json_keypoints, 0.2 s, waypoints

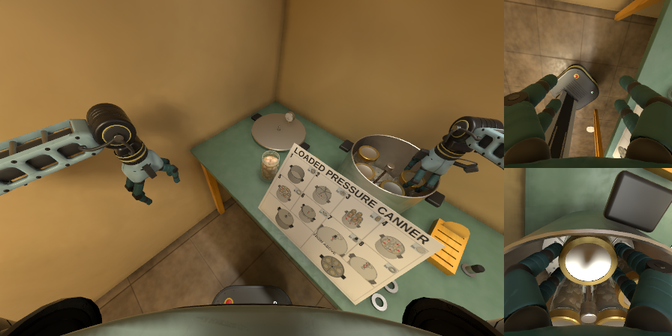R 484 -565 146, 0 0 -100, -87 49 0, 62, tips 19 -38 130, 19 40 131, -19 39 131, -19 -39 131. L 403 267 230, 0 0 -100, 76 -65 0, 76, tips 18 47 131, 19 -46 131, -19 -46 131, -19 46 131. Base. Head 0 53. Camera 128 -1 683, 60 0 -80, 0 -100 0
{"right": {"points": [484.3, -565.2, 266.2, 520.0, -585.3, 146.2, 448.7, -545.0, 146.2], "thumb": [19.2, -38.4, 130.1], "index": [18.6, 39.8, 130.8], "middle": [-18.6, 38.6, 130.8], "ring": [-18.6, -38.7, 131.0]}, "left": {"points": [403.2, 267.4, 349.6, 440.1, 235.9, 229.8, 366.8, 298.4, 229.5], "thumb": [18.3, 46.6, 130.9], "index": [18.6, -46.0, 131.4], "middle": [-18.6, -45.6, 131.2], "ring": [-18.6, 45.6, 131.0]}, "base": [0.0, 0.0, 0.000], "head": [0.001, 0.924]}

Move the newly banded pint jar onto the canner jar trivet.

{"right": {"points": [484.5, -564.9, 265.5, 522.8, -586.6, 145.6, 446.5, -543.5, 145.4], "thumb": [19.2, -41.9, 130.1], "index": [18.6, 43.8, 130.8], "middle": [-18.6, 42.6, 130.8], "ring": [-18.6, -42.7, 131.0]}, "left": {"points": [403.3, 267.6, 349.5, 440.3, 235.9, 229.6, 366.7, 298.7, 229.4], "thumb": [18.3, 46.7, 130.9], "index": [18.6, -46.3, 131.3], "middle": [-18.6, -45.9, 131.2], "ring": [-18.6, 46.5, 130.9]}, "base": [0.2, 0.0, 0.000], "head": [-0.001, 0.924]}
